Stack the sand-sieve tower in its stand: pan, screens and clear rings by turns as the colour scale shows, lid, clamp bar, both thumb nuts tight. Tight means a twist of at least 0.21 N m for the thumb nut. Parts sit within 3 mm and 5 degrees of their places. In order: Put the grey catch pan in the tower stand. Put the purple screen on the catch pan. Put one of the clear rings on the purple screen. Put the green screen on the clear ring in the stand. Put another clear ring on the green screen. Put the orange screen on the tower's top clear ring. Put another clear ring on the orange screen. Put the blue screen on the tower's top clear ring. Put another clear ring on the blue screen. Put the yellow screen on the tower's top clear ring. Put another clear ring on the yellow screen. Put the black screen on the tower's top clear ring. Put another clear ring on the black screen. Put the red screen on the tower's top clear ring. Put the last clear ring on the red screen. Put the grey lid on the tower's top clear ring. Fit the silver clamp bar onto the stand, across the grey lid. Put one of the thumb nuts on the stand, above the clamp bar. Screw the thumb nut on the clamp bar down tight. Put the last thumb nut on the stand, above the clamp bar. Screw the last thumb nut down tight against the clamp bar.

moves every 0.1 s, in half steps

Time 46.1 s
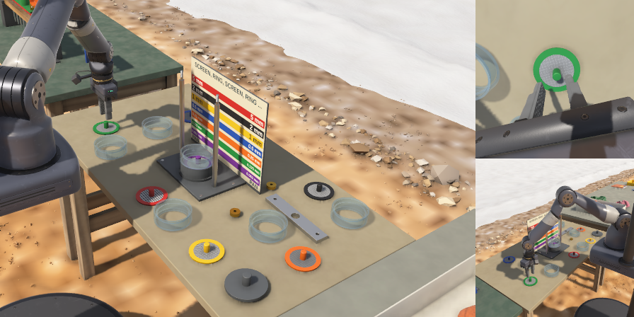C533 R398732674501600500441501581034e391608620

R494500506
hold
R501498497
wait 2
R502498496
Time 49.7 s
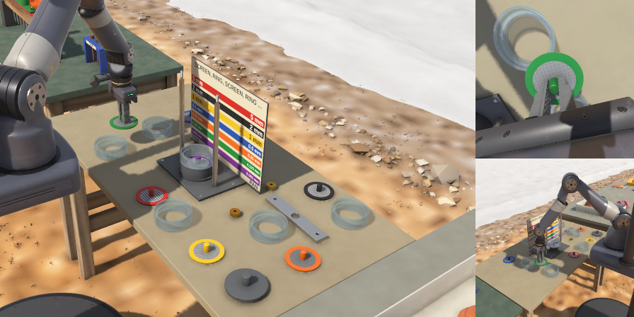C533 R420723650500600500441500581015e404593609

R566482419
R566484419
R567482421
R567482421
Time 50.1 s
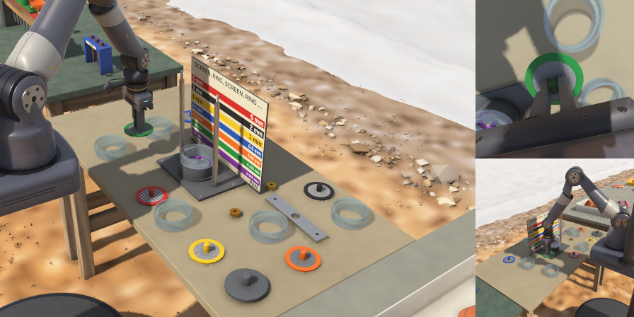C533 R434719633500600501441499581015e414587599

R567484421
R567484421
R569484424
R575486430
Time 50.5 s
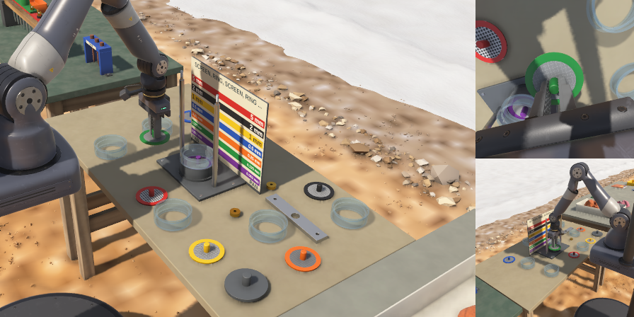C533 R449716616500600501441499581015e423582588

R582488438
R590490451
R591496465
R585506482
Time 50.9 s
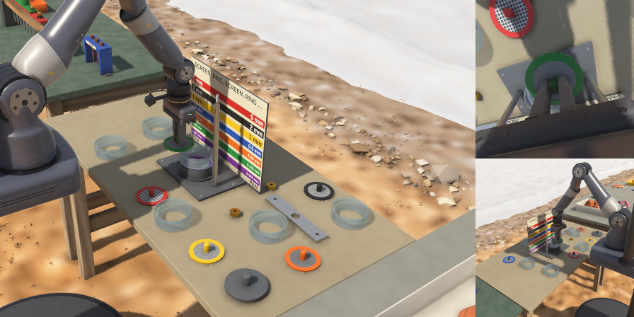C533 R469715607499600500441499581015e433584580

R574512500
R557516513
R541516515
R521510508
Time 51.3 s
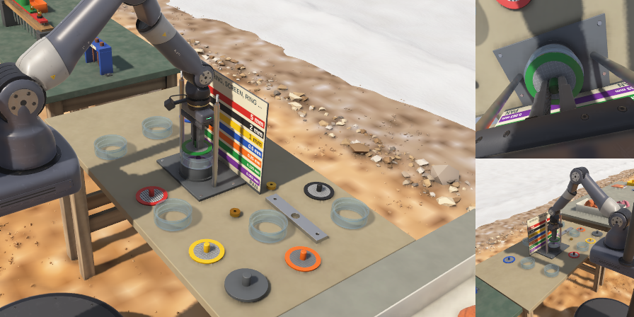C533 R480719610500600500441500581015e440591580

hold
hold
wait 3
R497498499
hold
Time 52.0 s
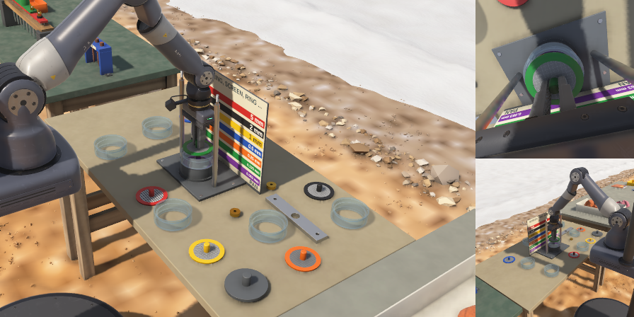C533 R480719610500600500441500581015e440591580

R497498499
hold
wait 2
R500504500
R500510500
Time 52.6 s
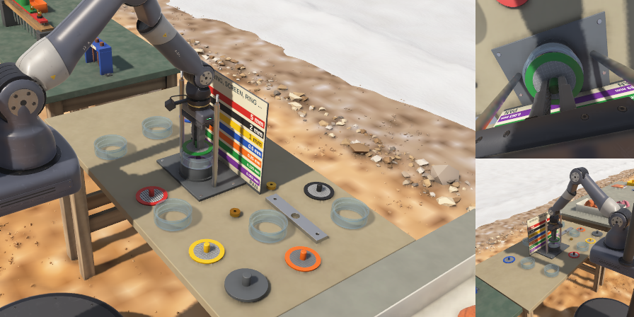C533 R480719610500600500441500581015e440592581

R499518498
R499524498
R499522498
R499516498
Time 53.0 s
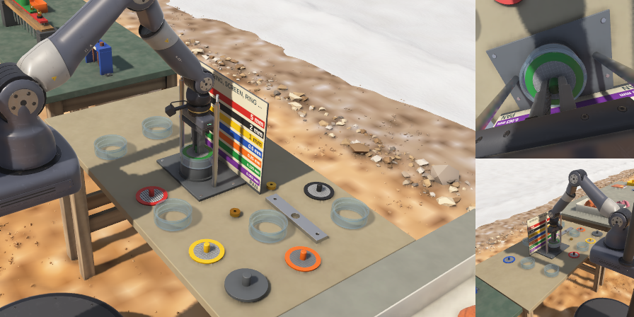C533 R480724610500600500441500581015e442595582

R499510498
hold
hold
hold
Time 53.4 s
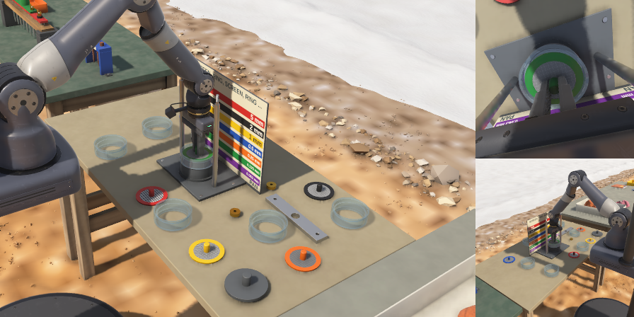C533 R480725610500600500441500581015e442596582

R499498498
hold
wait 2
R499498498500500500512
hold
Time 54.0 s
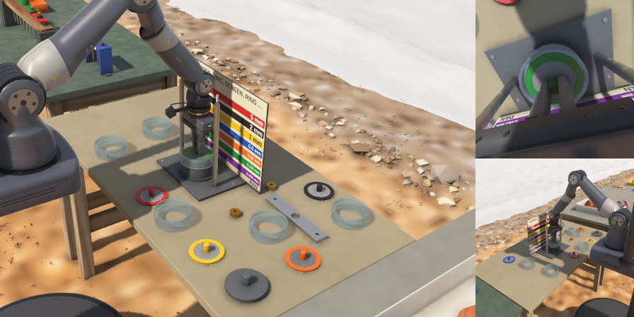C533 R480725610500600500441500581019e442596582

hold
hold
R495490496
R487468489
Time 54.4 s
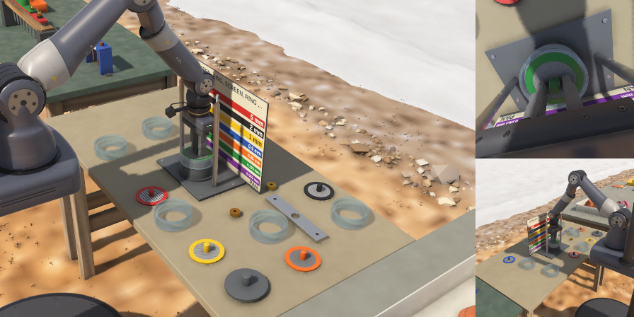C533 R480724610500600500441500581027e442595582

R476456475500502500540
R463464454500502500540
R461482430500502500540
R467502410500500500540
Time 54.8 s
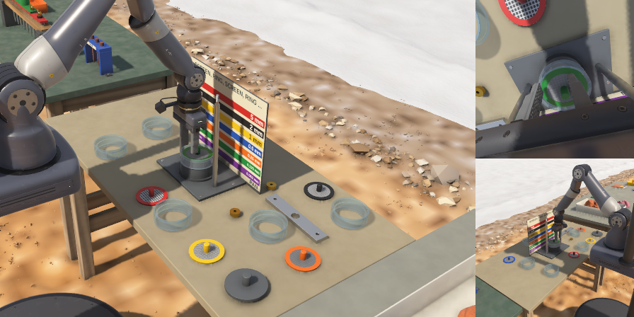C533 R473717601500600500442500582047e438586576

R475516396500500500540
R482526392500500500540
R487528392498500501540
R488530393498498501536
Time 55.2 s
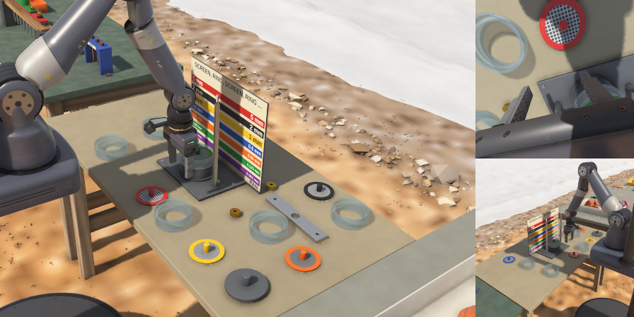C533 R469722578500600501442499582083e442584565

R488530398
R491528407499500498500
R491524419
R493518437
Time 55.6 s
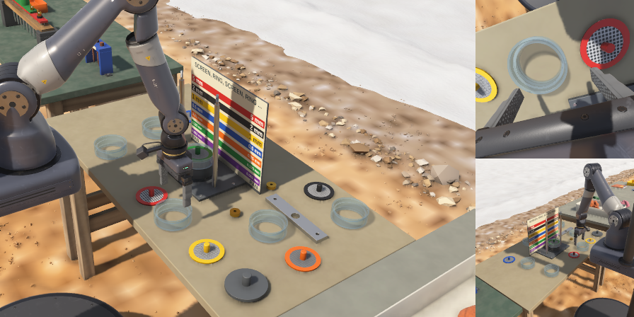C533 R467728558500600501442500581110e449587553

R494512455
R498506478
hold
hold
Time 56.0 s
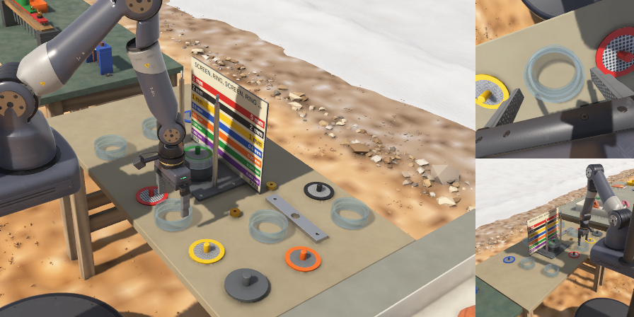C533 R467730552500600500442500581110e451589549

hold
R499506498
R499516498
R499530498
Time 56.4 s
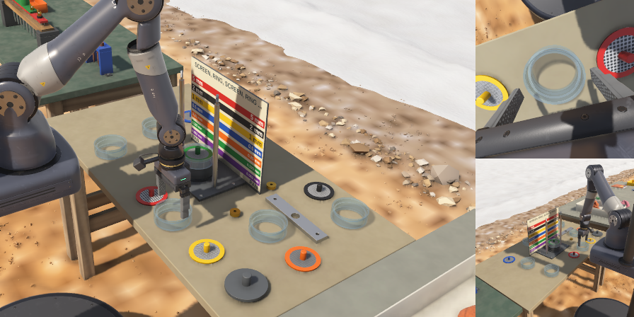C533 R466732552500600500442500581110e452590549

R499536498
R497534499
R500524500
R500514500
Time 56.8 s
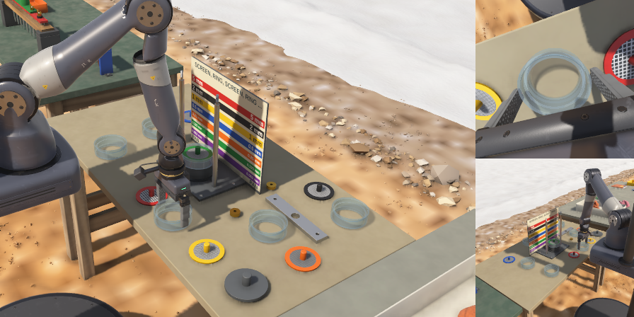C533 R467739552500600500442500581110e456596550

R499506498
hold
R500500500
R498500501500500500482
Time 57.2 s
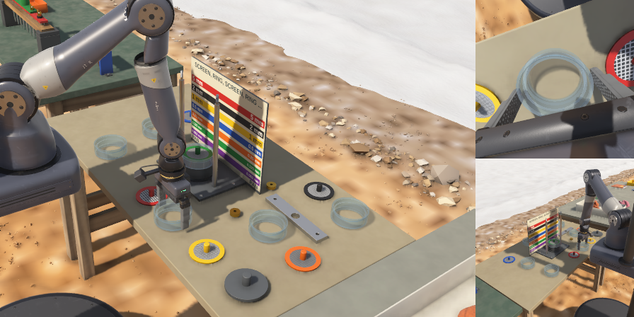C533 R467740552500600500442500581110e457597550

hold
hold
hold
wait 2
R500474504
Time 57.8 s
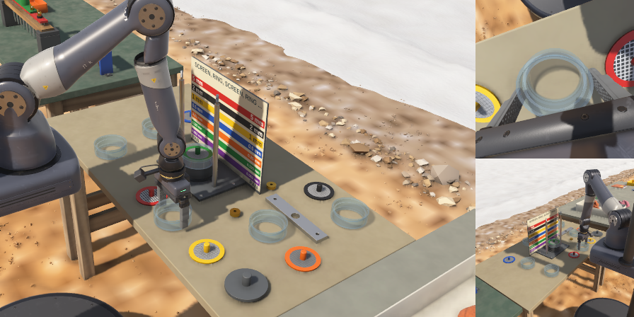C533 R466740552500600500442500581104e457597550

R500450516
R502438538
R504438561
R505442579
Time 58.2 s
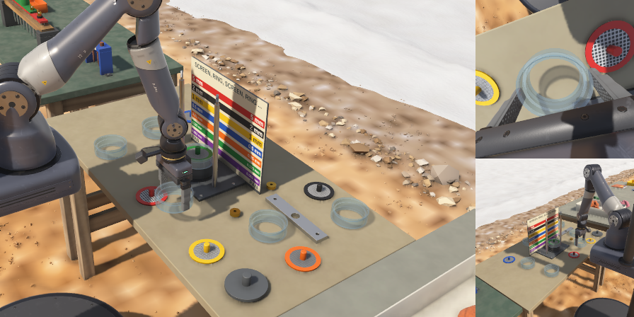C533 R467728560500600500442500581104e449587555

R507448586
R507452586500502500500
R506452589
R509454590503502501500
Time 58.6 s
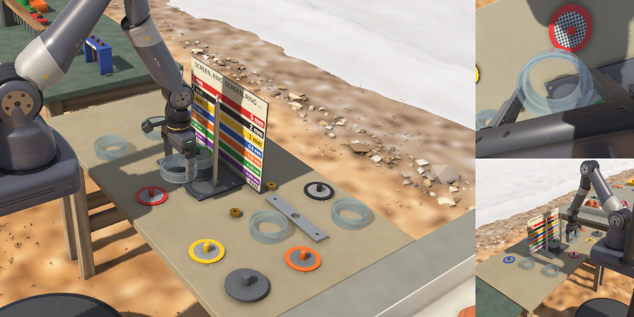C533 R469718579500600499443501582104e439581565

R511458589
R514466590
R519474591
R528492579
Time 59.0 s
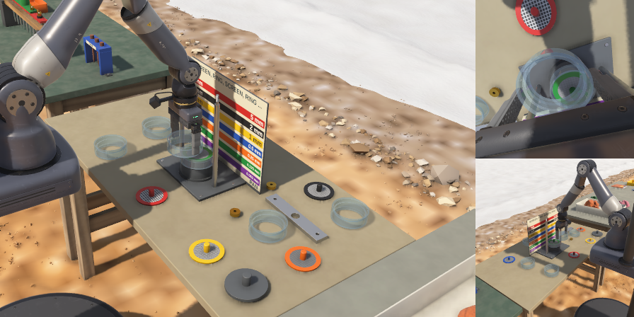C533 R472710599500600500443500582104e434580573

R534508561500498500500
R534516542
R528518528502496499500
R516510511
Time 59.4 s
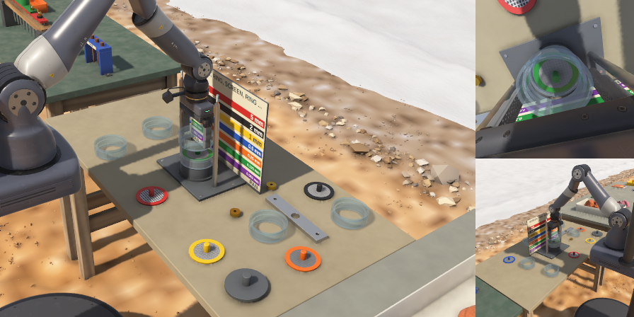C533 R479713609500600500442500581104e438587579

R505502501
hold
hold
R499508498
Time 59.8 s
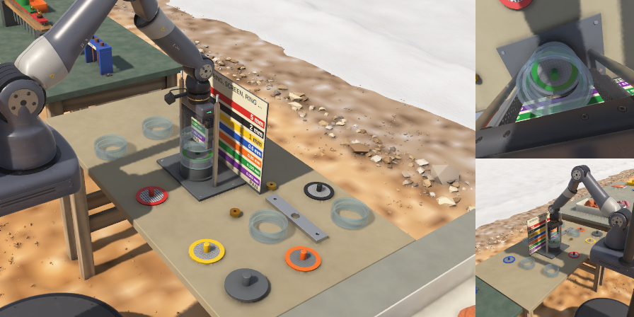C533 R480714610500600500441500581104e438588579

R499518498
R499524498
R499524498
R499520498
